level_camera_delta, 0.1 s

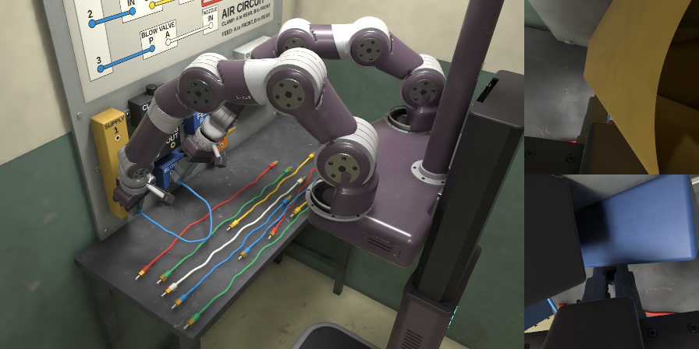R -212 771 1041, -58 80 -16, 49 50 71, 12. L -305 773 907, -22 90 36, 56 -19 81, 13. Base. Camera 1693, 2 59 81, 100 -3 0

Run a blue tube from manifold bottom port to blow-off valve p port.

R490500507501502502488 L486499509502499503487 B500500500
